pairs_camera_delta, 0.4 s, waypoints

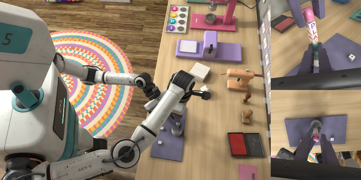R 183 111 1038, 9 54 84, -39 79 -47, 26. L 191 163 1119, 61 80 3, -75 58 -30, 11. Base. Camera 1111, -9 -54 -84

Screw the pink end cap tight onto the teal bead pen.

R: position x=+0 y=+0 z=+0 rotation rx=-4.1 ry=-25.3 rz=-39.3 | L: position x=+0 y=+0 z=+0 rotation rx=+0.0 ry=+0.0 rz=-0.1 grip=-11 | base forward=+0 left=+0 turn_left=+0.0
